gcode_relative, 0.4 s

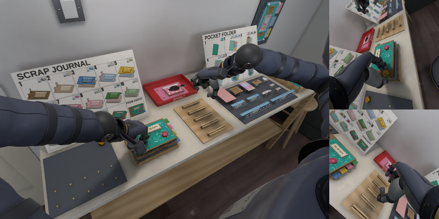R 488 -216 172, 0 0 -100, 97 26 0, 24, tips 17 20 106, 17 74 108, 7 44 74, -10 40 66, -22 39 60. L 441 84 80, 0 0 -100, -46 89 0, 18, tips 15 -29 124, 24 -63 125, 6 -63 125, -10 -43 56, -22 -42 51. Base. Camera 106 206 598, 61 -39 -69, -50 -86 6

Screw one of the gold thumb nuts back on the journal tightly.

T1 G91 G1 X0.0 Y0.0 Z0.0 A0.0 B0.0 C0.0 S24.0
T2 G91 G1 X0.0 Y-1.3 Z0.8 A0.1 B0.0 C-10.7 S3.2
T2 M100 (thumb) 0.1 -0.3 -0.1
T2 M100 (index) -0.2 0.4 0.2
T2 M100 (middle) 0.1 -0.6 0.2
